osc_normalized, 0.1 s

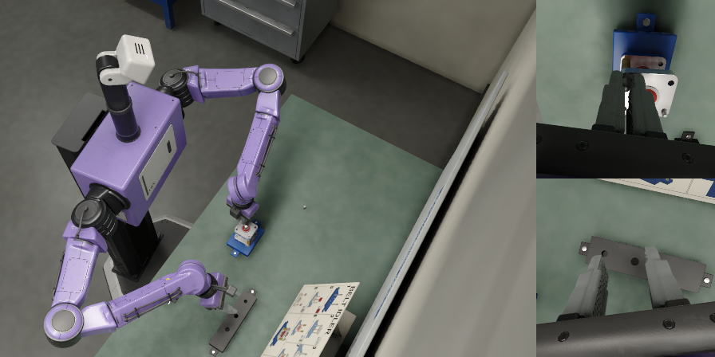R 473 -245 136, 51 14 -85, 26 -97 0, 41. L 383 35 101, 0 0 -100, 96 -27 0, 9. Base. Camera 706 -690 1775, -16 47 -87, 92 38 4

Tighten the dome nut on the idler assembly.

[0.000, 0.000, 0.000, 0.000, 0.000, 0.000, 0.14, 0.000, 0.000, 0.000, 0.000, 0.000, 0.000, 1.00, 0.000, 0.000, 0.000]
